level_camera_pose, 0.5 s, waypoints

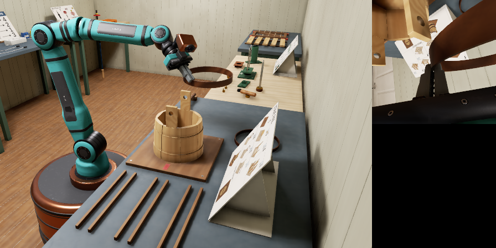R 27 383 1172, 55 61 -58, 73 -1 68, 4. Base. Camera 1489, 1 45 89, 100 -2 0
R507596543555561442573499568004 B500500500

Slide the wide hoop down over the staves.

R473586514538561430588500547000
